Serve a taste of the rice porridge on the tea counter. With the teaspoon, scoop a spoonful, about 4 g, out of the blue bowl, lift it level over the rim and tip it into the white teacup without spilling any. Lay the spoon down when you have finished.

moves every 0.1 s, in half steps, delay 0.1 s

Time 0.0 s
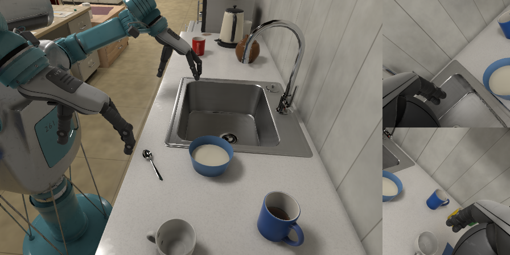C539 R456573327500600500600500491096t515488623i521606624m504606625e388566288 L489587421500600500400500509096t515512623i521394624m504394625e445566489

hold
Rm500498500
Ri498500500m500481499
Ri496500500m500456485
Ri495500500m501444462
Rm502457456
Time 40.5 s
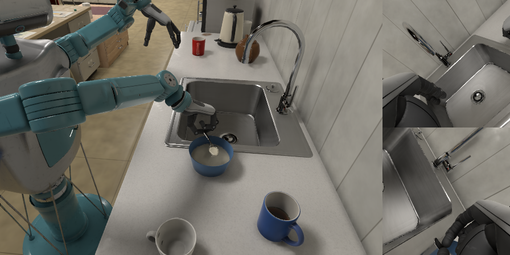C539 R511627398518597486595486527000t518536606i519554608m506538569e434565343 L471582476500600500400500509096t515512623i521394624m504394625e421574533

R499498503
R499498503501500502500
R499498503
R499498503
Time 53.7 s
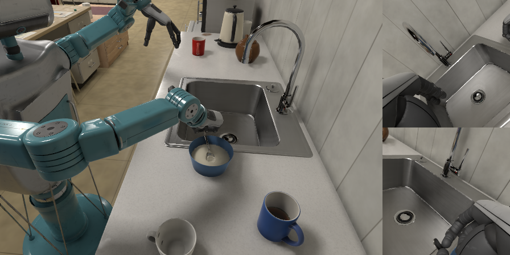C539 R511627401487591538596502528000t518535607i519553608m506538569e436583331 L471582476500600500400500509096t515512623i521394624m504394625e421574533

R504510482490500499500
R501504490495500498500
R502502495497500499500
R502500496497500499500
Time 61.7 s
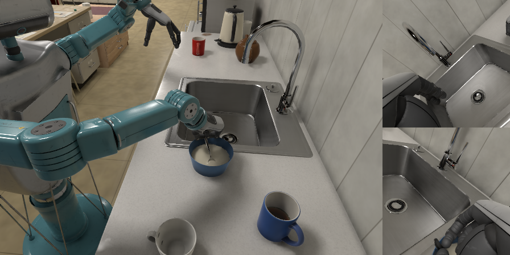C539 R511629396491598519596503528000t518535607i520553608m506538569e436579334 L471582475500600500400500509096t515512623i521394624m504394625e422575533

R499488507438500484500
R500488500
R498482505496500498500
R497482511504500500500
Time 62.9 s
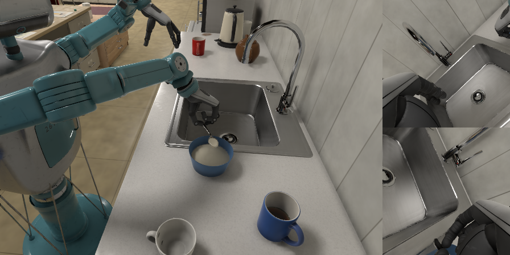C539 R511621401503597476596504527000t518535607i520553608m506538569e436566353 L471582476500600500400500509096t515512623i521394624m504394625e421574533

R498488508
R498486508
R498486508
hold
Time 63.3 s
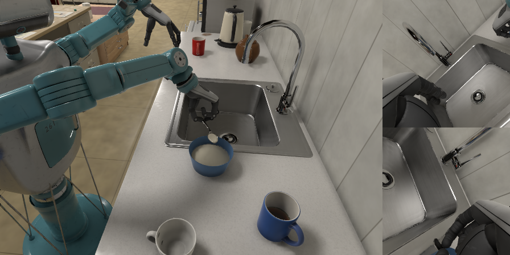C539 R510618403503597476596504527000t518535607i520553608m506538569e436565354 L471582476500600500400500509096t515512623i521394624m504394625e421574533

hold
hold
hold
hold
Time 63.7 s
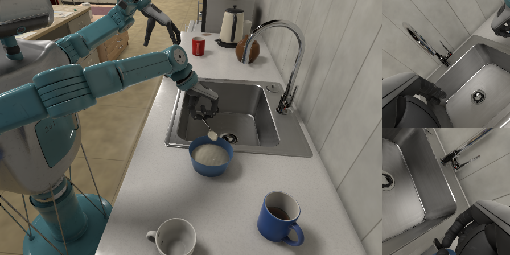C539 R510617403503597476596504527000t518535607i520553608m506538569e435565355 L471582476500600500400500509096t515512623i521394624m504394625e421574533

hold
hold
hold
hold
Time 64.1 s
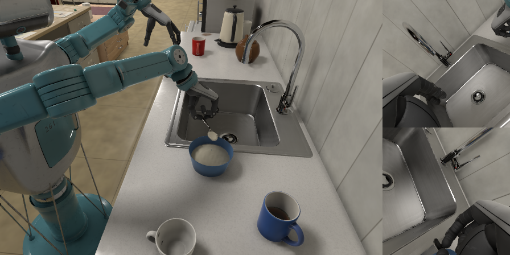C539 R510617403503597476596504527000t518535607i520553608m506538569e435565355 L471582476500600500400500509096t515512623i521394624m504394625e421574533

hold
hold
hold
hold
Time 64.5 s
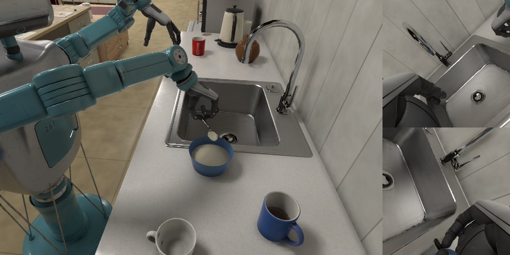C539 R510617403503597476596504527000t518535607i520553608m506538569e435565355 L471582476500600500400500509096t515512623i521394624m504394625e421574533

hold
R500500496500502500500
R500500491
R499500487500504500500
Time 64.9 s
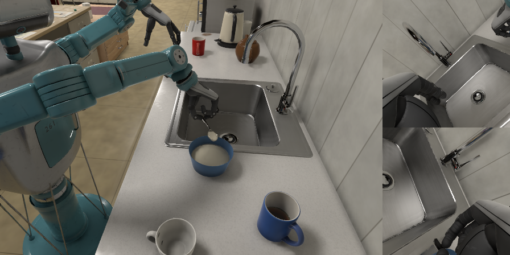C539 R510617403502597476596504526000t518535607i520553608m506538569e435565354 L471582476500600500400500509096t515512623i521394624m504394625e421574533

R498502485498504501500
R497502486499504503500
R496502484501504502500
R496500481502506499500
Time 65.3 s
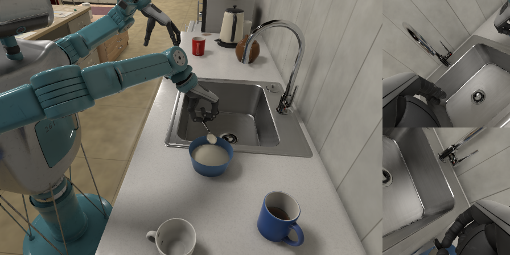C539 R510618400501597476597505524000t518535607i520553608m506538569e435564353 L471582476500600500400500509096t515512623i521394624m504394625e421574533

R496498477503506498500
R494500469504506500500
R493502456503510501500
R489506440500514500500
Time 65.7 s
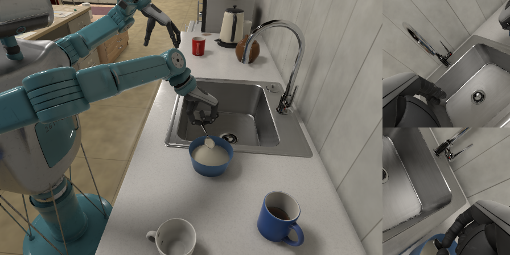C539 R508618395501598478598504520000t518535607i520553608m506538569e434563347 L471582476500600500400500509096t515512623i521394624m504394625e421574533

R486510427497516502500
R484514415495516503500
R483516406495518503500e478488446
R481514402497520502500
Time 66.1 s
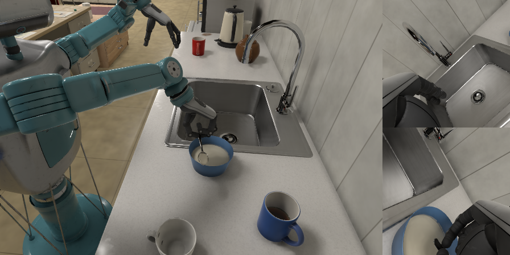C539 R506620380497597477599505509000t518535607i520553608m506538569e432562337 L471582476500600500400500509096t515512623i521394624m504394625e421574533

R481510402498522501500
R483512401498520501500
R483514401497520502500
R483516409494518501500
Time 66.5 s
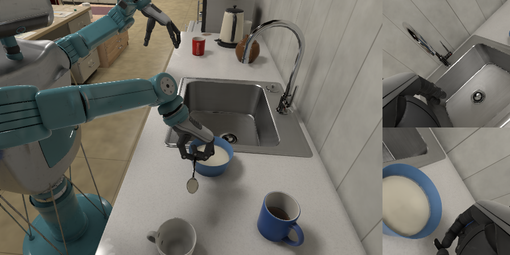C539 R502622360493597476600505494000t518535607i520553608m506538569e426561325 L471582476500600500400500509096t515512623i521394624m504394625e421574533

R483514418494518501500
R487508432497514502500
R490504446500510500500
R494500465502508499500
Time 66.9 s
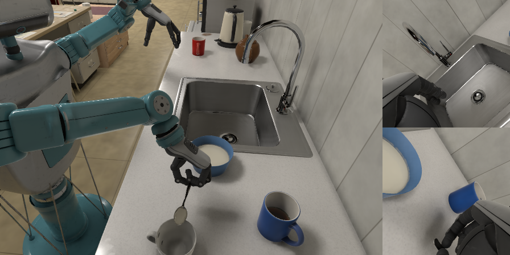C539 R498625342489596475598506482000t518535607i520553608m506538569e422562316 L471582476500600500400500509096t515512623i521394624m504394625e421574533

R496500477
R499498489502502499500
R500496496503500498500
hold
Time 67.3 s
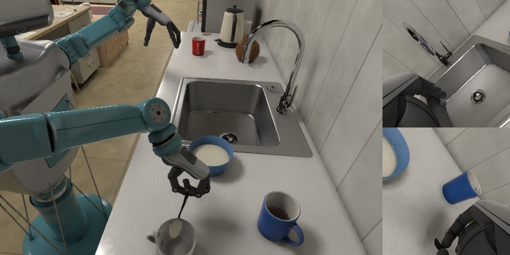C539 R497625337489597476597505478000t518535607i520553608m506538569e419563312 L471582476500600500400500509096t515512623i521394624m504394625e421574533

hold
hold
R501496502506500499500
R501490502514500497500
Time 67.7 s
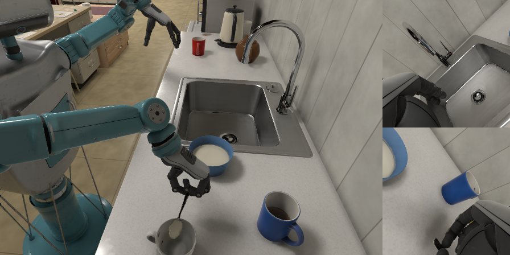C539 R497625336490597477597505478000t518535607i520553608m506538569e419563311 L471582476500600500400500509096t515512623i521394624m504394625e421574533

R500486500524500493500
R499482498532500491500e471506466
R499480498536500491500
R500478496536502491500
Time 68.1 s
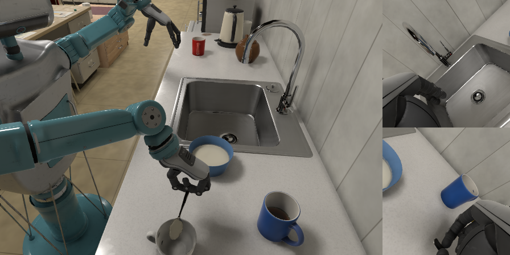C539 R498622337494600493598504479000t518535607i520553608m506538569e415564306 L471582476500600500400500509096t515512623i521394624m504394625e421574533

R499480494535502489500
R498482492535500489500
R497482490536500491500
R498480488535500492500
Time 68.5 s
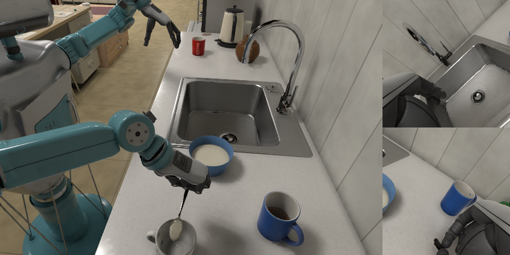C539 R498618337501598519598503479000t518535607i520553608m506538569e408568298 L471582476500600500400500509096t515512623i521394624m504394625e422574533

R496480484534500490500
R495482482535500489500
R495482480536500491500
R494482478536500491500
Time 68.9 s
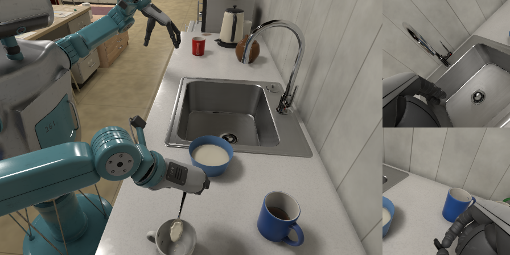C539 R497613335508590543598501480000t518535607i520553608m506538569e401574292 L471582476500600500400500509096t515512623i521394624m504394625e422574533

R493484476535500489500
R493486476535500489500
R492488474535500492500
R492488474535500492500
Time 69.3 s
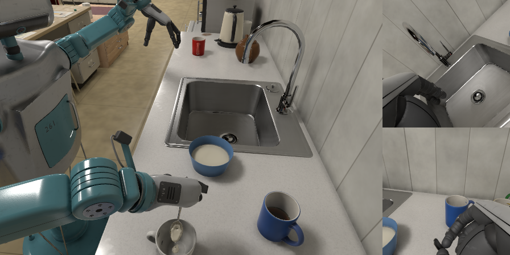C539 R496609331514575565598499480000t518535607i520553608m506538569e395581287 L471582476500600500400500509096t515512623i521394624m504394625e421575533

R494490473534500490500
R493494476532500491500
R495494482522500494500
R498496492510500497500
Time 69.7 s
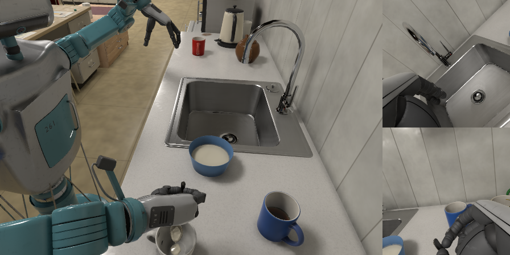C539 R495606326518556581598498479000t518535607i520553608m506538569e390588284 L471582476500600500400500509096t515512623i521394624m504394625e422575533

R500496496503500498500
R500496496504500500500
R499496494506500499500
R498498497
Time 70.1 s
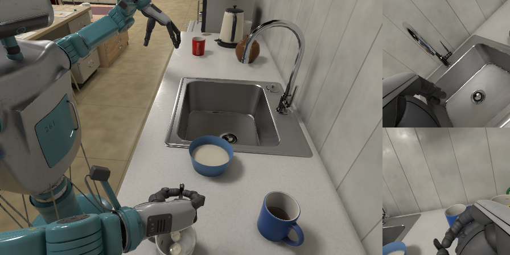C539 R494605325519551584598497479000t518535607i520553608m506538569e389589284 L471582476500600500400500509096t515512623i521394624m504394625e422574533

R498498497504500500500
R498496497504500500500
R498496497503500498500
R498496497503500498500
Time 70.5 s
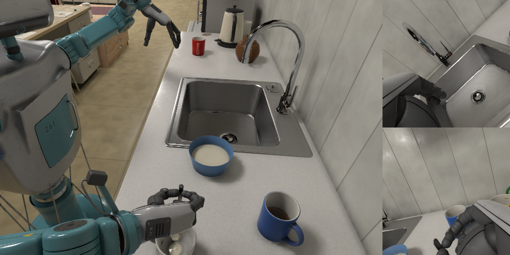C539 R494604324520548586598497479000t518535607i520553608m506538569e389590284 L471582476500600500400500509096t515512623i521394624m504394625e422574533

R500496496506500499500
R500498496506500499500
R500498496
R498496497503500498500
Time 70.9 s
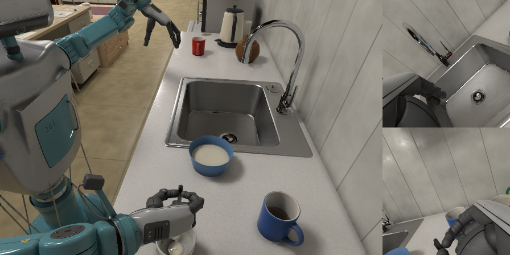C539 R494604323520544587598497479000t518535607i520553608m506538569e388590284 L471582476500600500400500509096t515512623i521394624m504394625e422574533

R498496497506500499500
R499498494
R499498494504500500500
R498496497503500498500
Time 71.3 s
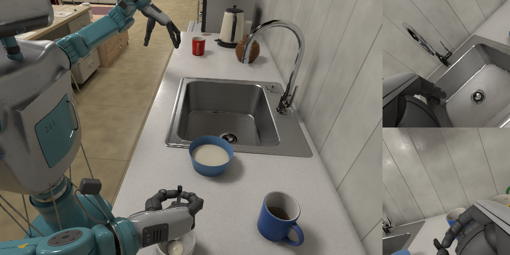C539 R494603322520541589598497479000t518535607i520553608m506538569e388591283 L471582476500600500400500509096t515512623i521394624m504394625e422574533

R498496497503500498500
R500498496503500498500
R500500496504500500500
hold
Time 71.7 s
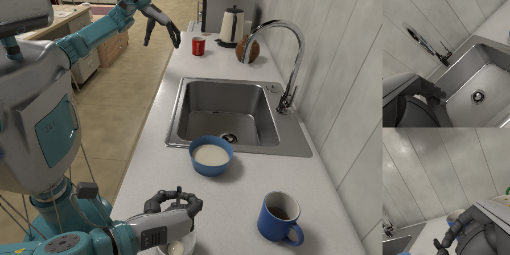C539 R493602322521539590598496479000t518535607i520553608m506538569e388591283 L471582476500600500400500509096t515512623i521394624m504394625e422574533

R500498500
hold
hold
hold
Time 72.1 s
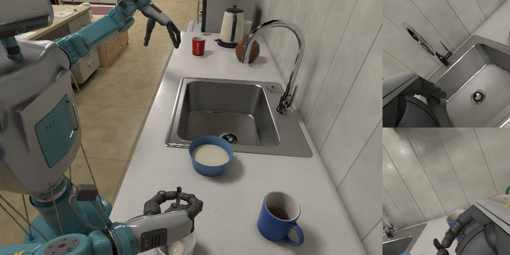C539 R493602321521538590598497479000t518535607i520553608m506538569e388592283 L471582476500600500400500509096t515512623i521394624m504394625e422574533

R498498505494498501500e503488501
R500496512485498502500
R501494518477498504500
R501496522469496506500
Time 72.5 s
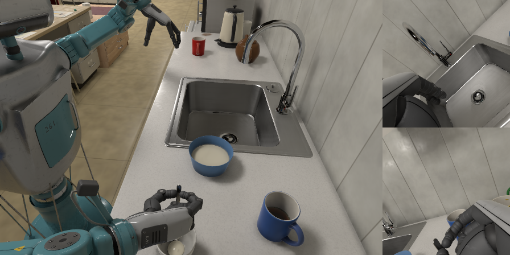C539 R493602322520542589598496480000t518535607i520553608m506538569e388590283 L471582476500600500400500509096t515512623i521394624m504394625e421574533

R500494525465494508500
R499496526465496508500
R498498524465496506500
R498498522465496506500
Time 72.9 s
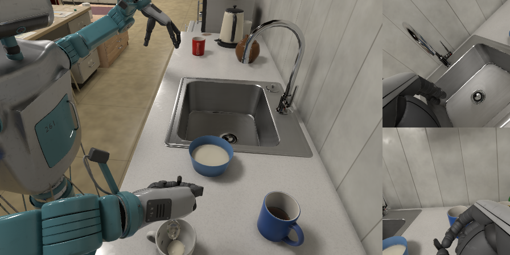C539 R493602327515562577599497484000t518535607i520553608m506538569e391584285 L471582476500600500400500509096t515512623i521394624m504394625e422574533

R498500522465494506500
R498502522465494508500
R497504520465496508500e521468516
R497506520465496506500e519466517
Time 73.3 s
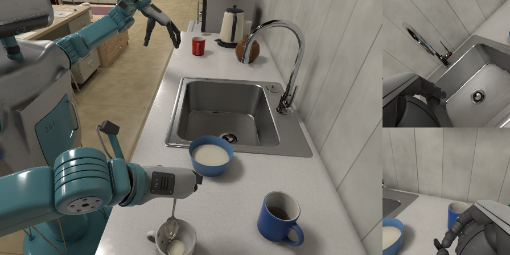C539 R492603331509580559599498488000t518535607i520553608m506538569e395579287 L471582476500600500400500509096t515512623i521394624m504394625e422574533

R496506518465496506500e520466519
R497508515465496506500e517470518
R496510514467494507500
R495510512467494507500
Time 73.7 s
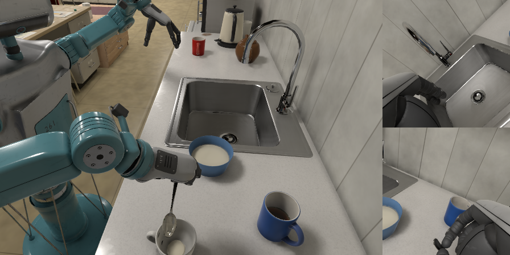C539 R492604334503593537600500491000t518535607i520553608m506538569e399572291 L471582476500600500400500509096t515512623i521394624m504394625e421574533

R496508509473496506500
R498506505481498504500
R498502501489500501500
R498500501
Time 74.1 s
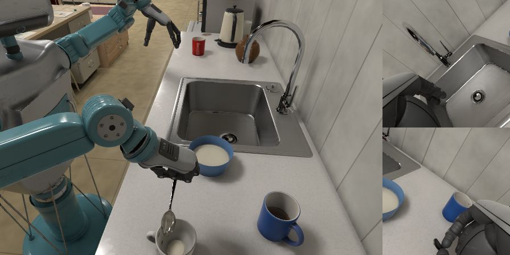C539 R491606335499598518600503494000t518535607i520553608m506538569e402568294 L471582476500600500400500509096t515512623i521394624m504394625e421574533

hold
hold
hold
hold
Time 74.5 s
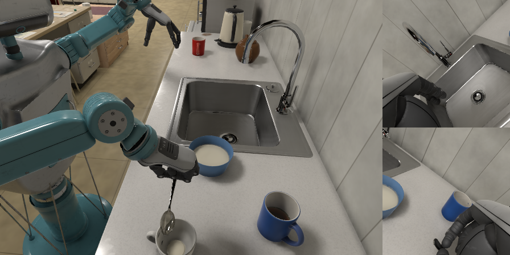C539 R491607335499599516600503493000t518535607i520553608m506538569e402568295 L471582476500600500400500509096t515512623i521394624m504394625e421574533

hold
hold
R498504508500496500500
R495508519497494499500
